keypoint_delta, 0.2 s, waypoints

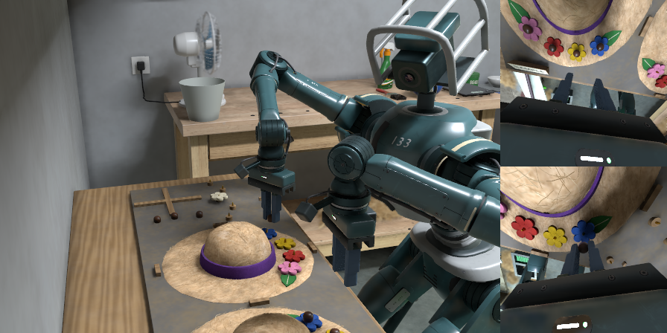R 43 570 1222, 0 100 0, -72 0 69, 18. L 155 499 838, -1 100 1, -25 -1 97, 40. Base. Camera 639, -1 34 94, 100 2 0

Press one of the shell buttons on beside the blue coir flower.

R490509495494500505506500493 L500500500 B500500500
